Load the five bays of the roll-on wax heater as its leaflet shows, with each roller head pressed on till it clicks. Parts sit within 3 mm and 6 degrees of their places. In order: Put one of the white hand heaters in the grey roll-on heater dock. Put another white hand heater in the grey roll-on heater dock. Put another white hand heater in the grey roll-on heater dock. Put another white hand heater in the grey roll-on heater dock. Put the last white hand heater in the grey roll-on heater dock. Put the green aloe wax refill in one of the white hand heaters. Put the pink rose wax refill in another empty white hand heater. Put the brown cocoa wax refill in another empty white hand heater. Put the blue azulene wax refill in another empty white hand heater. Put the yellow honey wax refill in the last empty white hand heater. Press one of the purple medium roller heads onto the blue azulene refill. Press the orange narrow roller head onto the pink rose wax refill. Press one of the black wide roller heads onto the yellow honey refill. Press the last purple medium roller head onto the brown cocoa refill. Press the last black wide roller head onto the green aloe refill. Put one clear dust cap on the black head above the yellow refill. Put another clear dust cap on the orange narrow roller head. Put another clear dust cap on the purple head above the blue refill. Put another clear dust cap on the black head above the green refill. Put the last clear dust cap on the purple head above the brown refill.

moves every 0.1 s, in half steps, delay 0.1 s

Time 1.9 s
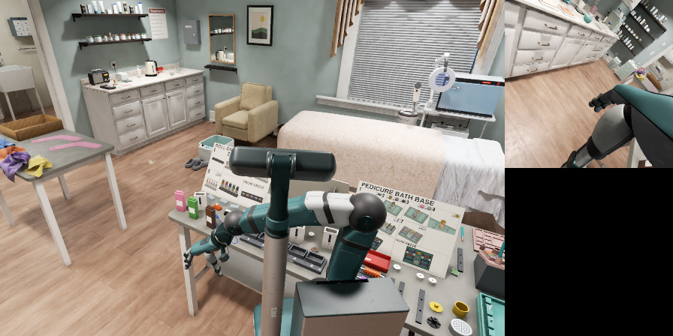C528 R457691427500600499404500529096t515488623i521606624m504606625e567612399

hold
R492498501
R481494506
R459492511
R440488517
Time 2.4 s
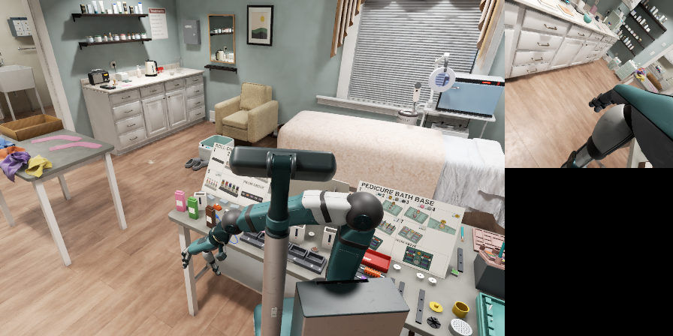C528 R453690428500600499404500529096t515488623i521606624m504606625e562611400

R438488515
R451490511
R473494507
hold
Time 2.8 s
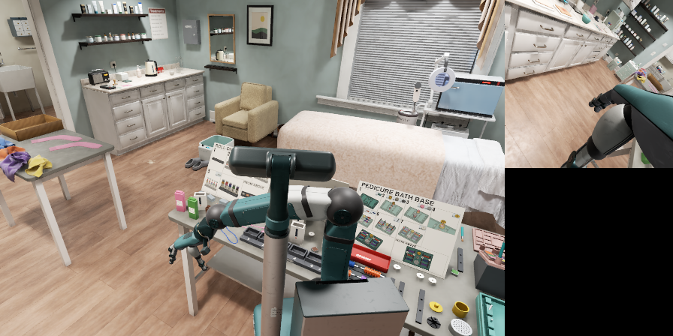C528 R443688430500600499404500528096t515488623i521606624m504606625e553610403

hold
hold
hold
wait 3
R500502500e496488501
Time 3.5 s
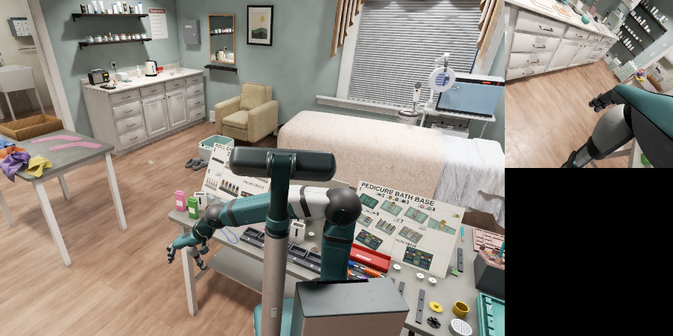C528 R442689430500600499404500529096t515488623i521606624m504606625e553610403

Re494482501
Re492480501
Re494480501
Re491470504
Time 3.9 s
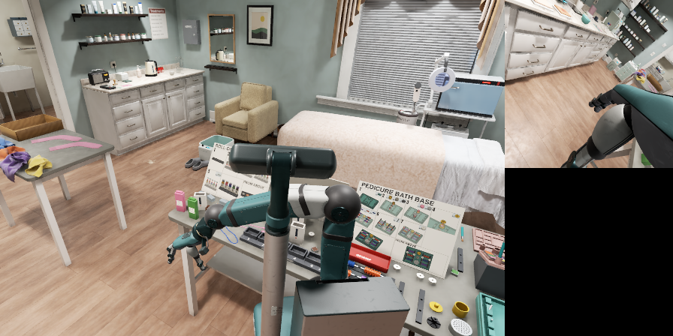C528 R442689430500600499404500529096t515488623i521606624m504606625e552609403

Re491470504
Re491470504
Re491470504
Re491470504
Re489470504
Re489470504
Re489470504
Re489470504
Re489470504
Re489470504
Re489470504
Re489470504
Re489470504
Re489470504
Re489470504
Re489470504
Re489470504
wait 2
B500500499
B500500493
B500500484
B500500473
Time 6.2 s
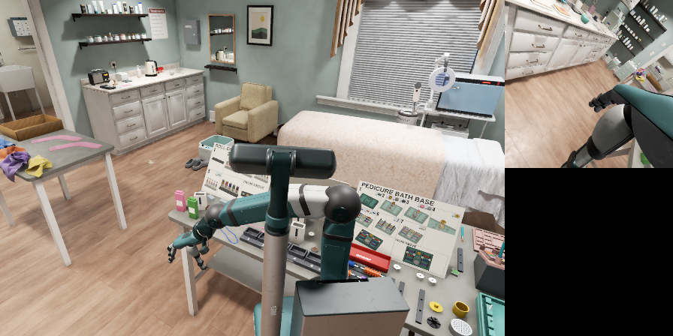C528 R443689432500600499405500530096t515488623i521606624m504606625e552609403

R500500502 B500500464
B500500455
B500500447
B500500439
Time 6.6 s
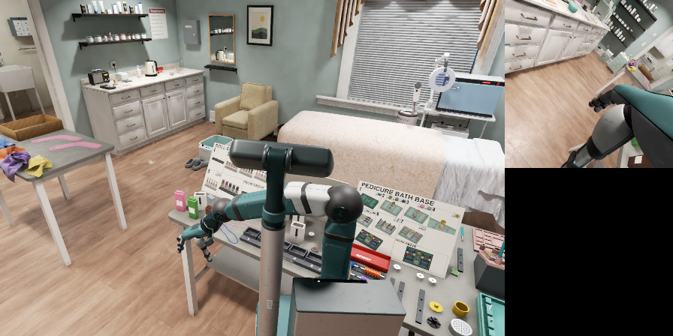C528 R449689446500600499409500542096t515488623i521606624m504606625e554609403

B500500433
R502500502 B500500427
B500500423
B500500418
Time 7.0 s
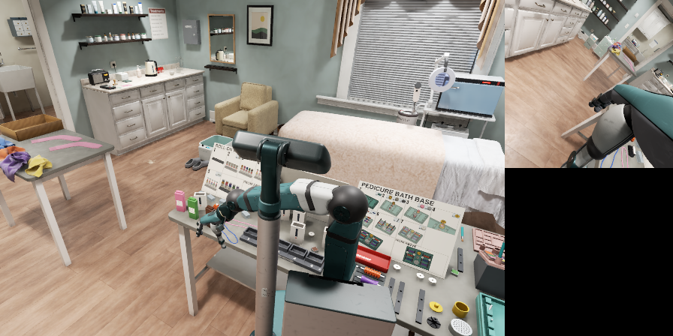C528 R464689466500600499420500560096t515488623i521606624m504606625e557609402

B500500417
B500500415
B500500415
B500500416
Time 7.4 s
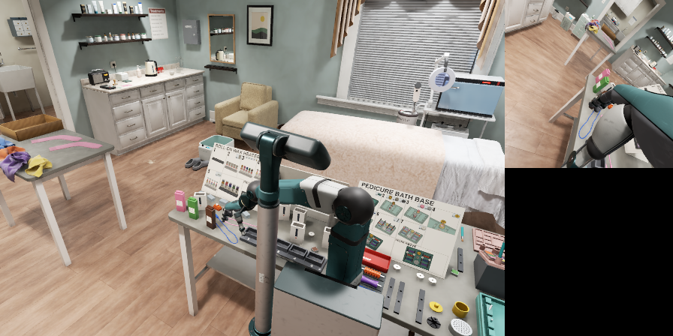C528 R485689485499600499437500577096t515488623i521606624m504606625e560609400

B500500418
B500500421
B500500426
B500500432
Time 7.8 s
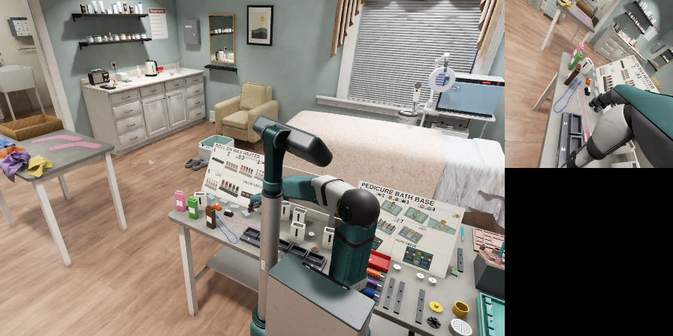C528 R508689497499600500456500590096t515488623i521606624m504606625e563609398

B500500439
B500500446
B500500453
R500500500 B500500462
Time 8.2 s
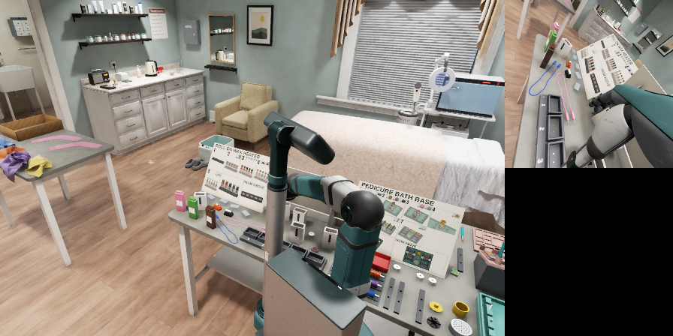C528 R526689503499600500471500596096t515488623i521606624m504606625e564609396

B500500472
R498500498 B500500481
hold
hold
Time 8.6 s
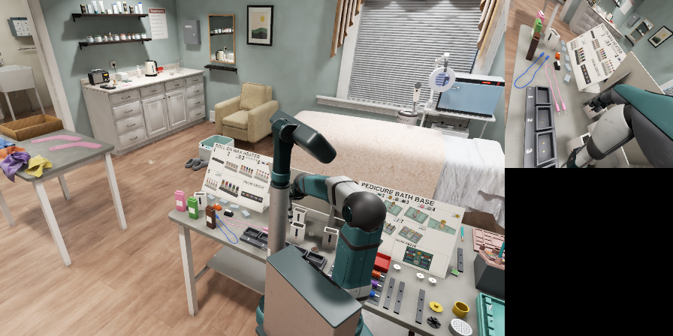C528 R533689504499600500477500597096t515488623i521606624m504606625e564609395

hold
R514504501500506500500t500509501i500491501m500491500 B500500500
R535510500500512502500t500511501i500488501m500488500
R563520499501522504500t500513501i500487500m500488500
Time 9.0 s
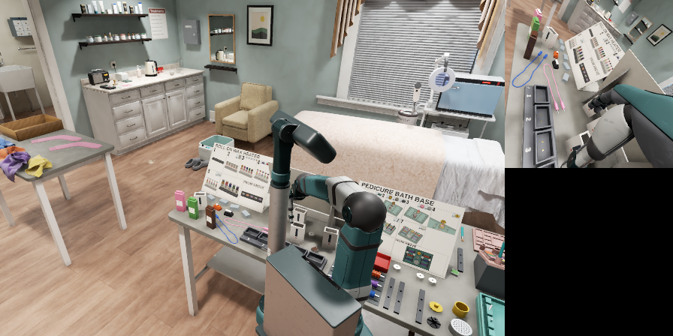C528 R536690504498600500481500598087t515496624i521597626m504599625e564609395

R587528497499528504500t500512500i500489500m500488500
R603532494499534504500i500495500m500493500
R608534491501536506500t500510500i500494500
R611534482501538506500t500504500m500496500
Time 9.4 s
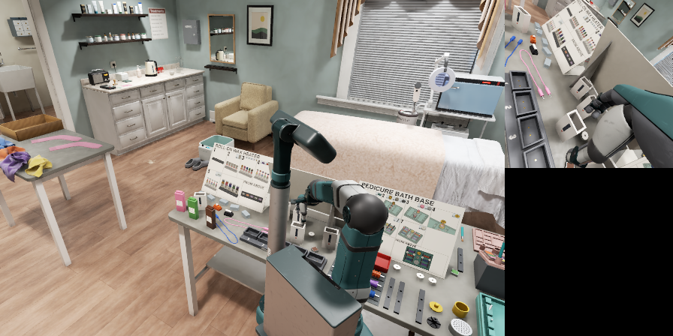C528 R554696503494600500503500600065t515508624i521587625m504588625e564609393

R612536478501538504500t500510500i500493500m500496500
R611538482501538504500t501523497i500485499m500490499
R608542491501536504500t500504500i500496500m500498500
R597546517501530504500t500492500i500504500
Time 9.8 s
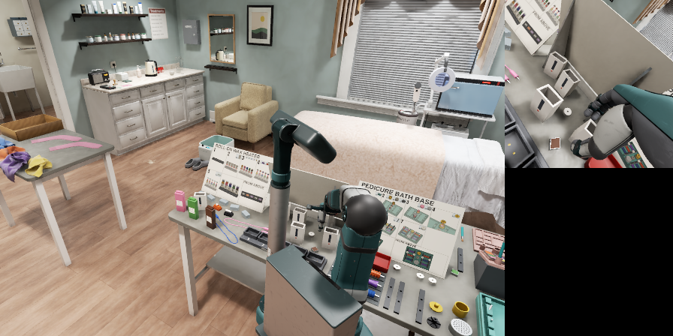C528 R575704501490599503529500596039t516524623i521575625m504581625e563609394

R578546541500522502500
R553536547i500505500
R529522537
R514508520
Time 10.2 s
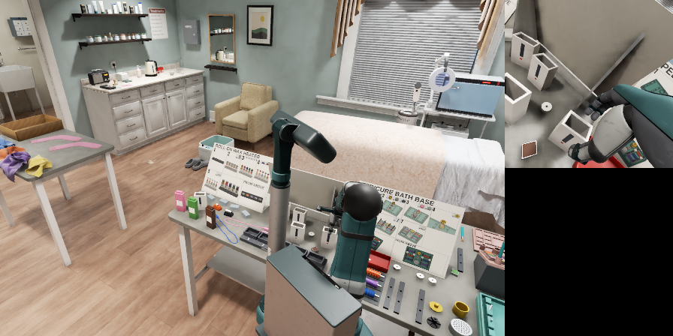C528 R585711509489599504538501592057t515511624i521583625m504583625e566610408

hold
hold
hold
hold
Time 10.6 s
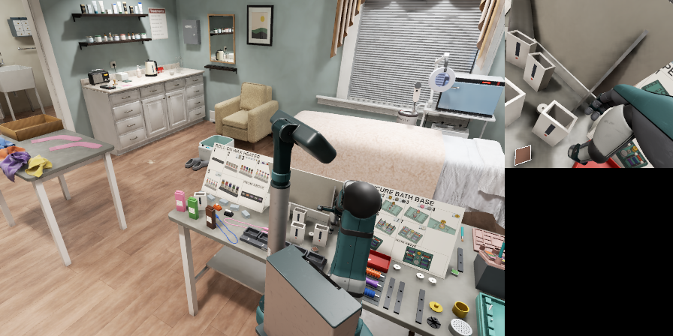C528 R586712510489599504538500592057t515511624i521583625m504583625e567610409

hold
R498502502502504502500t500504500i500498500m500499500
R497504505503508506500t500508500i500495500m500498500
R496510509503510508500t500504500i500498500m500499500
R492514512506510509500t500507500i500496500m500497500
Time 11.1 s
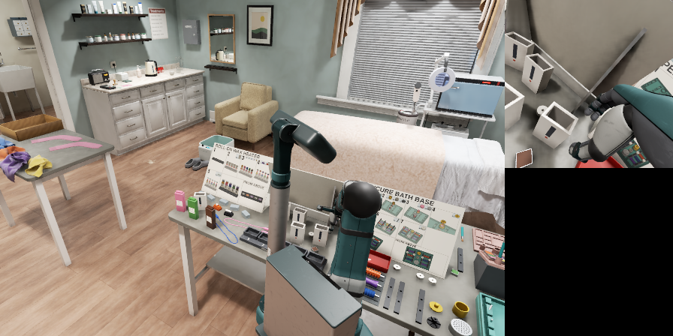C528 R585712511486599506542500591050t515516624i521580625m504582625e567610410

R482520513t500498500i500499500
R474524515503498504500
R470528516500494502500
R470528514500494500500t500505500i500494500m500494500
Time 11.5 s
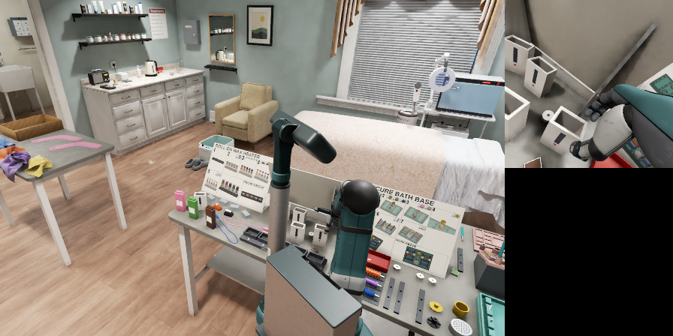C528 R581717514483598508543500590049t515515624i521579625m504580625e567611415

R472524511500494500500t500512500i500488500m500488500
R477518508500494500500i500488500m500488500
R487510504t500501500i500499500m500499500
Rt501505499i500498499m500501499
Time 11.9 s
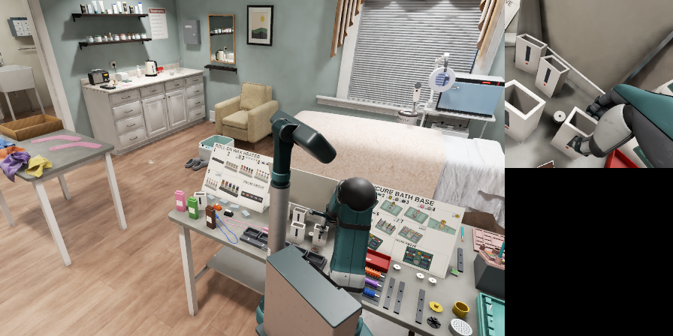C528 R577721516483598508539500592033t515522625i521570626m504570626e567612418

Rt501513497i500494498m500499499
Rt501517496i500490497m500495498
Rt501515496
Rt502517496i499488497m500493498
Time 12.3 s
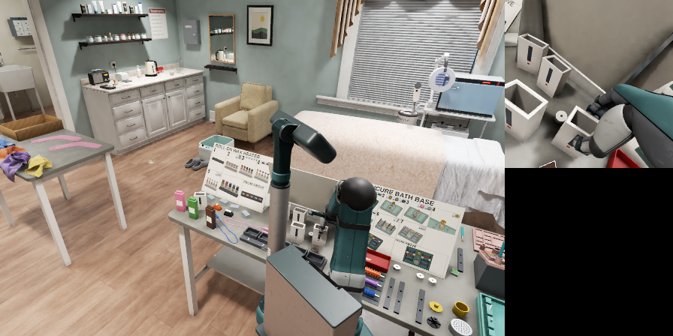C528 R576721516482598508539500592031t515524624i521570625m504571625e567612419

R500496500
R500482500
R500462502
R500430500
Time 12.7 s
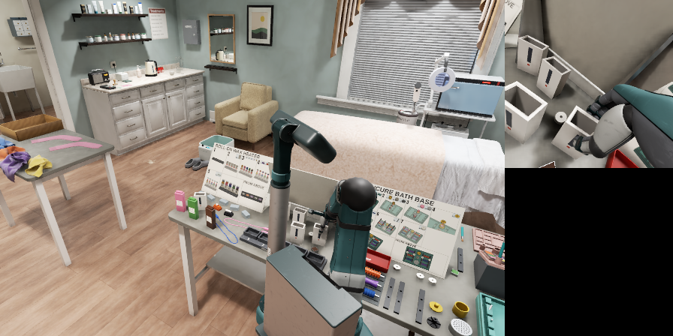C528 R576718516482598508539500592031t515524624i521570625m504570625e567611416

R500402500
R493388497500498500500
R481390495500496500500
R451414487500488500500
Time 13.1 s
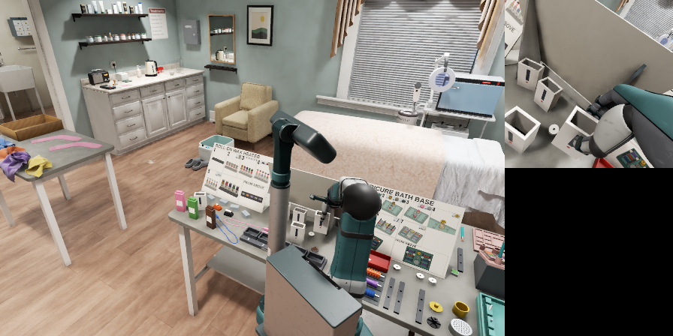C528 R575697515482598508538500592031t515524624i521570625m504570625e565609404

R423446477500480500500
R403486469500476500500
R400520463500476500500
R412554465498478500500
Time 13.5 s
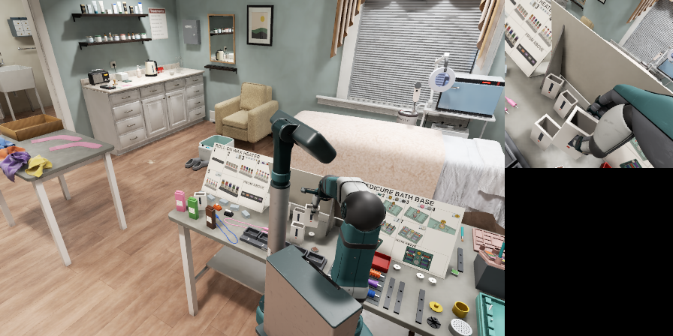C528 R558692509482598505524499597031t515524624i521570625m504570625e564609395

R432574470498482500500
R458570481
R480552491500496502500
R491528497
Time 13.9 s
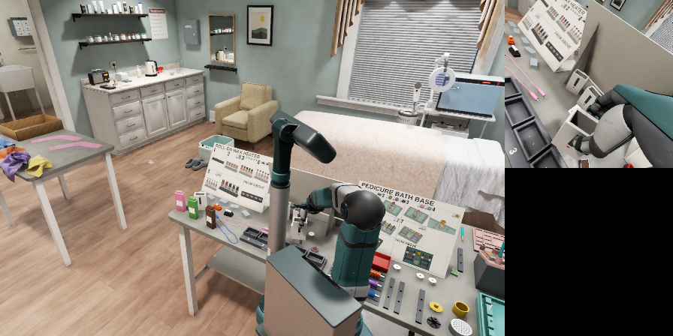C528 R549705505482598503516500599031t515524624i521570625m504570625e564609398

hold
hold
hold
B500500499
B496500491
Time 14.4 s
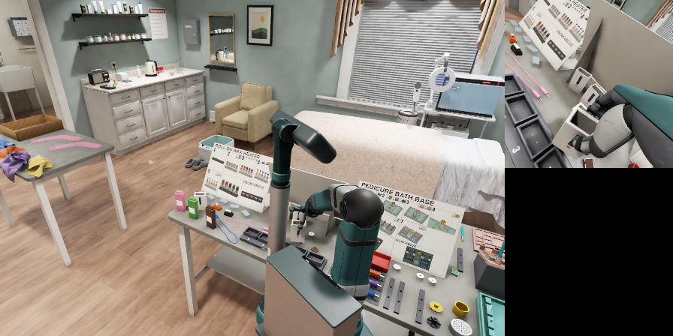C528 R549706505482598503516500599031t515524624i521570625m504570625e564609399

B489500477
R500498498 B480501459
R500498498t500517496 B473501445
B469502435
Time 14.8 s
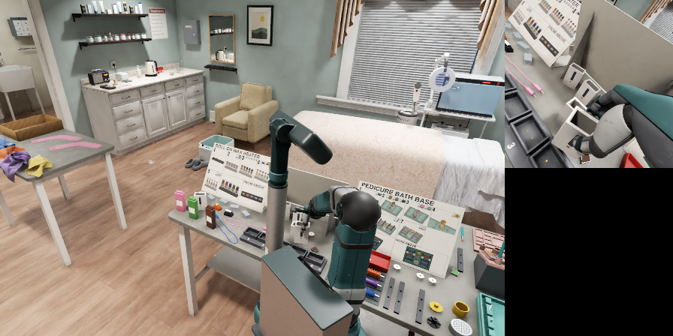C528 R554706501482598505526500597031t515524624i521570625m504570625e559609394

R502500500 B466502429
B465502428
R502500500500500500500 B467502432
B471502440
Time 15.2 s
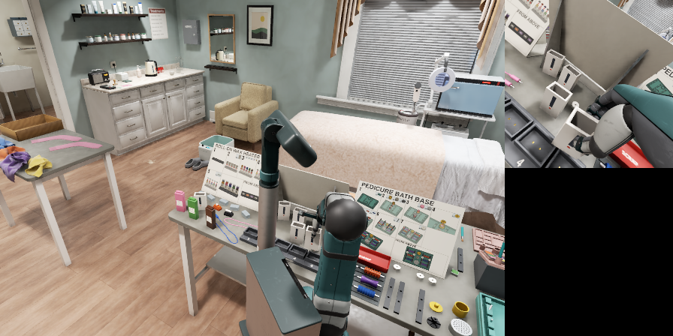C528 R565706491484598509545500589031t514524624i521569625m504570625e547609386

B477501452
R500498500 B484501467
R498498500 B492500484
hold
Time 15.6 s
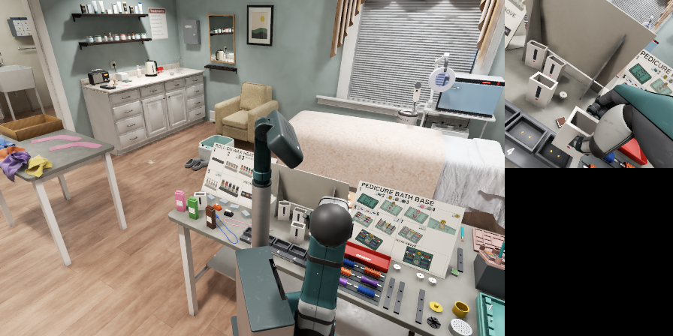C528 R569706485485598510554500584031t514524624i521569625m504570625e541609382

hold
hold
hold
R489500494500500502500
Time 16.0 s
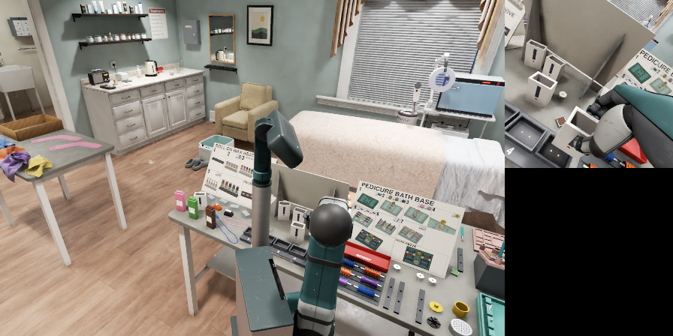C528 R569706485484598510554500584031t514524624i521569625m504570625e541609382

R479502487t502517496i500489498
R479512485500498502500
R486524490
R491534497498500502500
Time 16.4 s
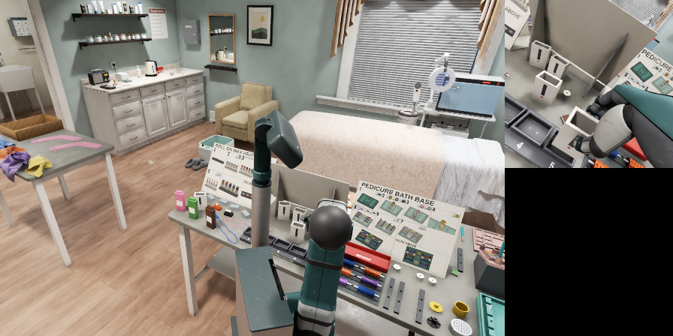C528 R565709483483598510553500585031t515524624i521569625m504570625e540609381

R496534499
R500530498
R500524498
R500514500
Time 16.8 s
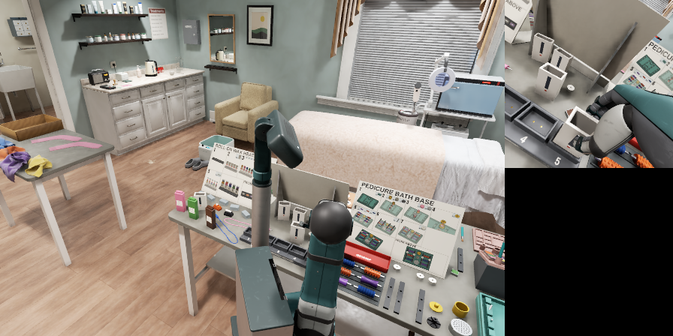C528 R565715483483598510553501585031t515524624i521569625m504570625e542609385

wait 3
Rt501509498i500494499m500497499
Rt499500500i500499500m500499500
Rt500498500i500502500m500502500
Rt500496500i500504500m500504500
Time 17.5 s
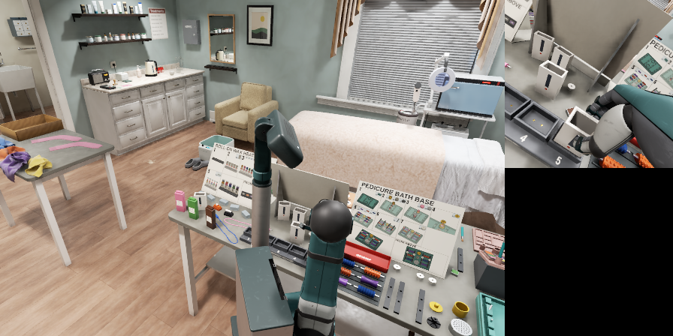C528 R565716483483598510553501585033t515522624i521570626m504571625e542609386

Rt500492500i500509500m500509500
Rm500507500
Rt500496500m500504500
Ri500501500
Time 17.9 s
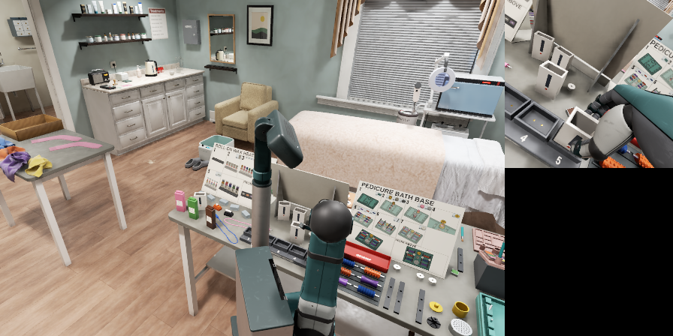C528 R565716483482598510553501585049t515515624i521578626m504579625e542609386

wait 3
R500492500
R500480500
R500464500
R500454500
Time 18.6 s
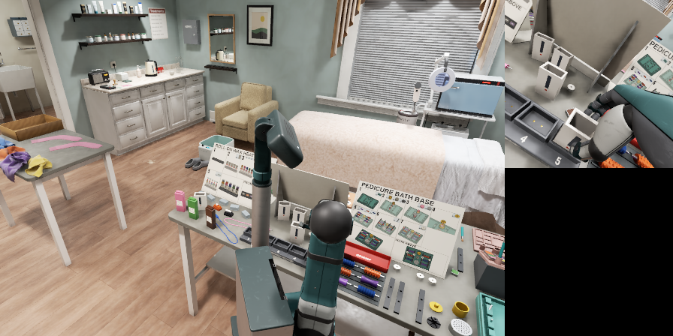C528 R565713483482598510553501585049t515515624i521579626m504579625e541609383

R500460498
R500472500
R500486500
hold
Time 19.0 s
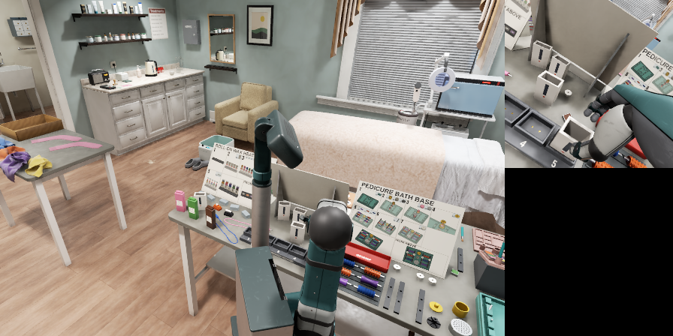C528 R565706483483598510553501585049t515515624i521579626m504579625e540609379

hold
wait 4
Re501490506
hold
R500502500e504484511
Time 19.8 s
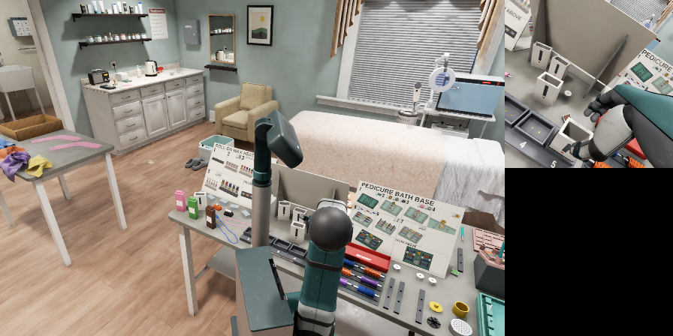C528 R565705483482598510553501585049t515515624i521579626m504579625e540608380

Re504482511
Re504478513
Re504480513
Re505478515
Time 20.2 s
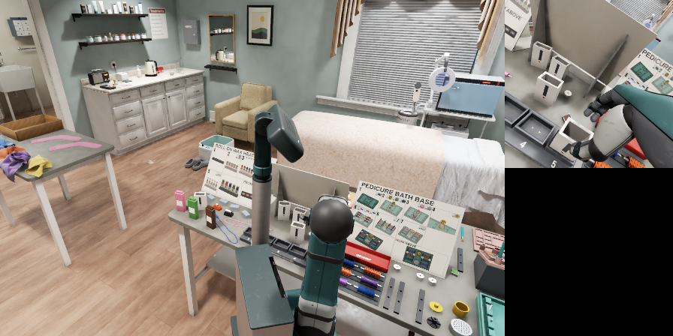C528 R565706483482598510553501585049t515515624i521579626m504579625e541604382

Re505474517
Re508472521
Re508470523
Re509470525
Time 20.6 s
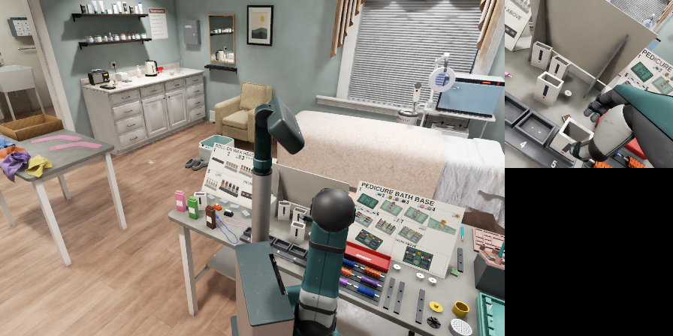C528 R565706483482598510553501585049t515515624i521579626m504579625e542598387

Re509468529
Re510466531
Re510466533
Re513466536
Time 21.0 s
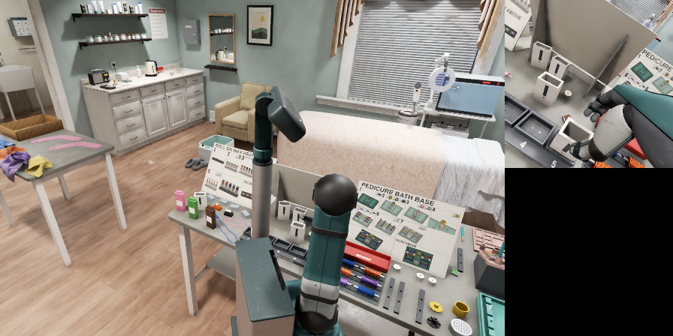C528 R565706483482598510553501585049t515515624i521579626m504579625e544591393

Re513466538
Re513466540
R500502500e514468542
Re514468542
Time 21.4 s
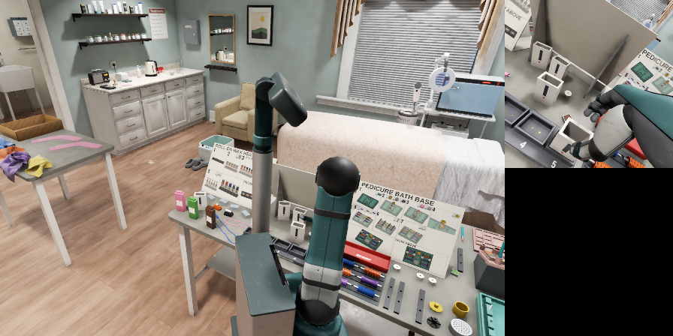C528 R565706483482598510553501585049t515515624i521579626m504579625e546584401

Re514470542
Re514472542
Re514474542
Re514476542
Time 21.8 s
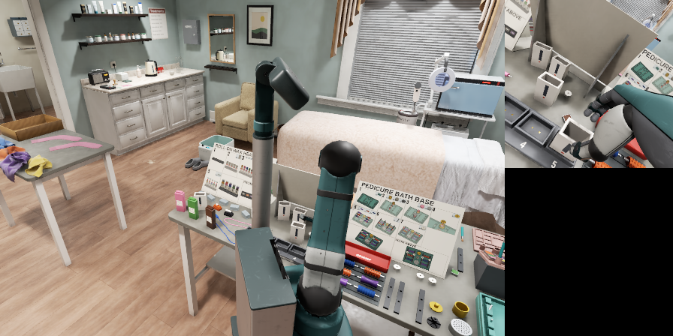C528 R565706483482598510553501585049t515515624i521579626m504579625e549578410

Re514476542
Re514478544
Re514480544
Re514482544
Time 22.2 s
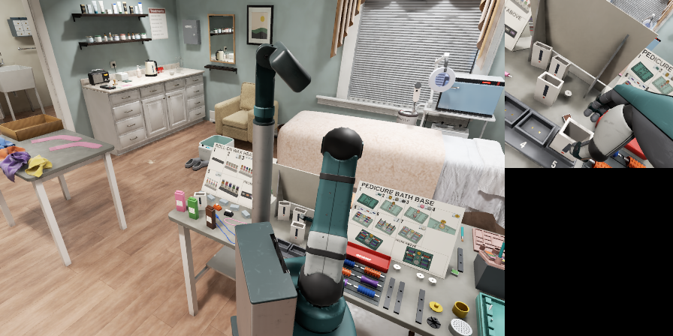C528 R565706483482598510553501585049t515515624i521579626m504579625e552574419

Re514482544
Re514484544
Re514486542
Re513488540
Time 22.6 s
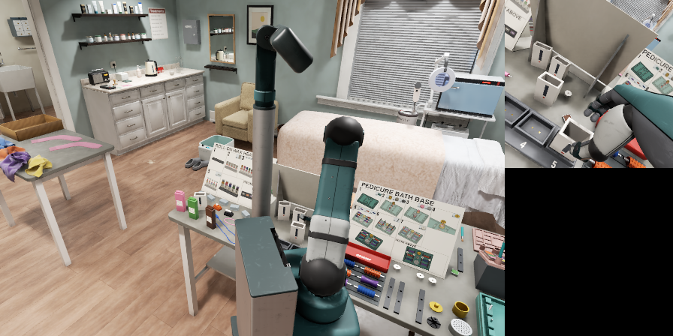C528 R565706483482598510553501585049t515515624i521579626m504579625e555570428

Re513490538
Re513490538
Re513492538
Re513492536
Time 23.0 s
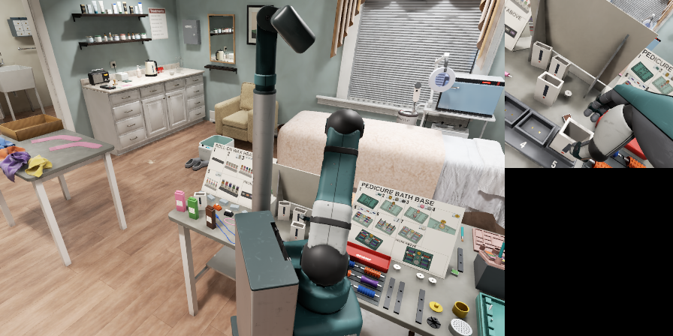C528 R565706483482598510553501585049t515515624i521579626m504579625e557568436

Re512494534
Re512494532
Re510496533
Re510496531
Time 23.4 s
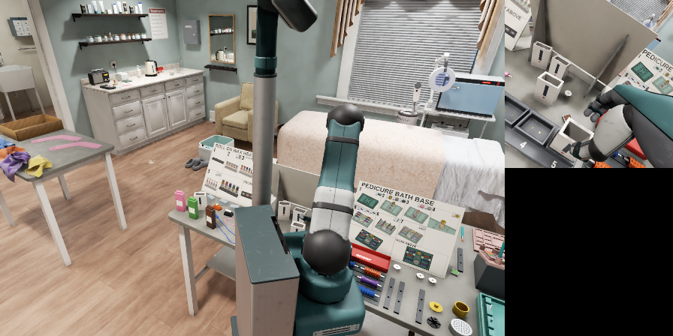C528 R565706483482598510553501585049t515515624i521579626m504579625e559567443

Re509498529
Re509498527
R500498498e509498527
Re509498527
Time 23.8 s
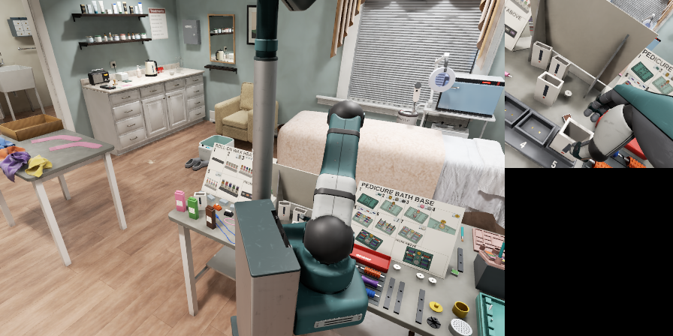C528 R565706483482598510553501585049t515515624i521579626m504579625e561567449

Re508500521
Re507500515
Re504500513
Re504500511
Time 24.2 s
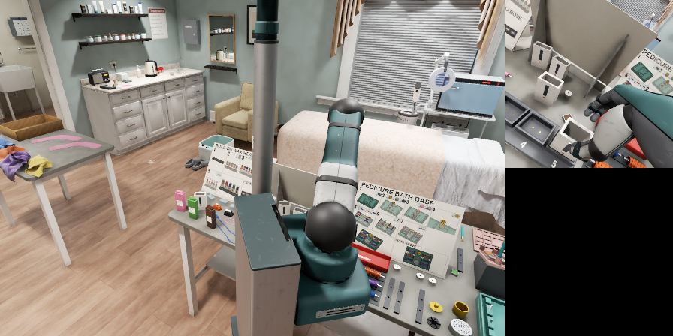C528 R565706483482598510553501585049t515515624i521579626m504579625e562567453

Re504500509
Re503500508
Re503498508
hold
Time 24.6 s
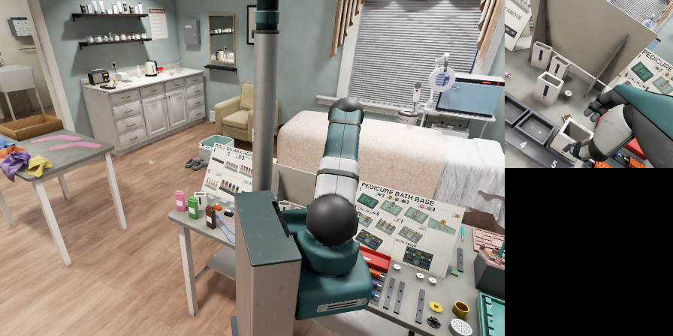C528 R565706483482598510553501585049t515515624i521579626m504579625e563567455

R502498500e503500504
Re503498504
hold
hold
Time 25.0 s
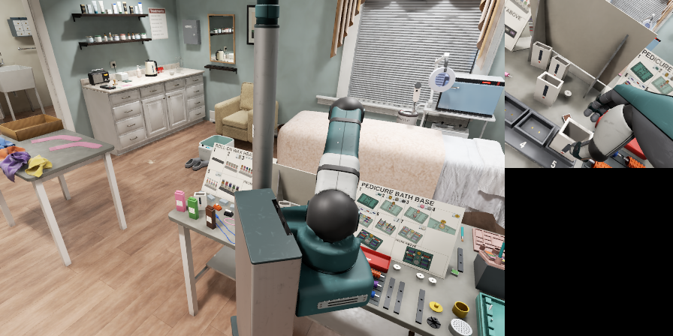C528 R565706483482598510553501585049t515515624i521579626m504579625e563566456

hold
hold
R497490509502498500500t501493500i500507500m500507500
R494484523506494497500t501492500i500508500
R487484551511488494500
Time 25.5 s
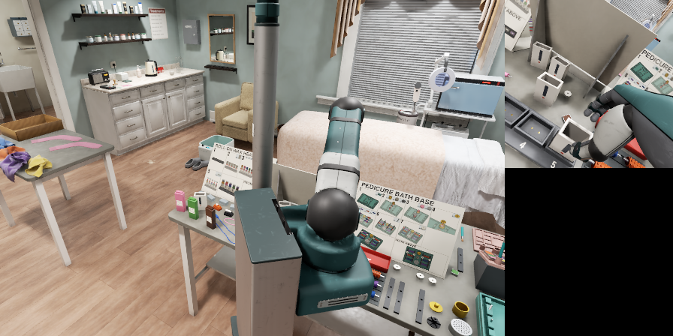C528 R565705484483598511553500585056t515512624i521582626m504583625e562565455

R481488577515484491500t500497500
R474494592518482489500
R468498595520480488500
R464500594520480488500
